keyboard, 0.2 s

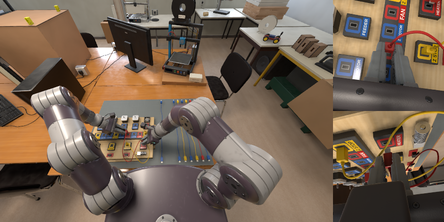R -134 669 293, -63 77 -3, 3 -1 -100, 14. L -272 670 362, 65 76 3, 3 1 -100, 14. Base. Camera 763, 0 79 62, 100 0 0

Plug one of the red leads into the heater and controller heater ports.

R> f3 x14 L> f3 x14
